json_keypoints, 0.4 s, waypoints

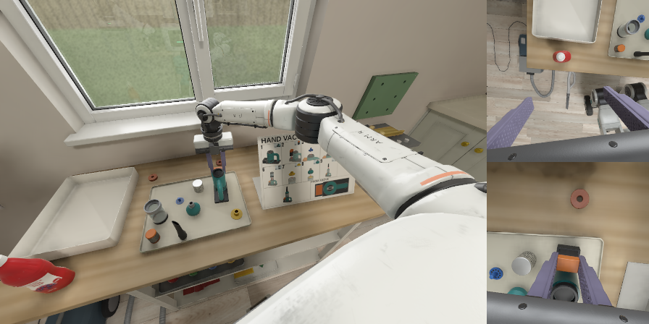R 594 -168 736, 0 0 -100, -32 -95 0, 35. L 394 341 1010, 1 0 -100, 0 -100 0, 128. Base. Head -28 43. Camera 139 -39 1211, 65 -35 -68, -48 -88 0
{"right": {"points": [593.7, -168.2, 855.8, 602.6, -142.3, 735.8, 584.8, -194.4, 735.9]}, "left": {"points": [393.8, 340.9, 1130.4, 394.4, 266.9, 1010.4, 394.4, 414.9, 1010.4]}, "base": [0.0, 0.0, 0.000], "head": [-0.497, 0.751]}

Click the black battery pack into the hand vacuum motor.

{"right": {"points": [592.7, -168.7, 832.3, 599.8, -149.3, 712.3, 587.0, -188.6, 712.4]}, "left": {"points": [396.4, 341.2, 1129.4, 396.5, 267.3, 1009.4, 396.5, 415.3, 1009.5]}, "base": [-0.3, 0.1, 0.000]}
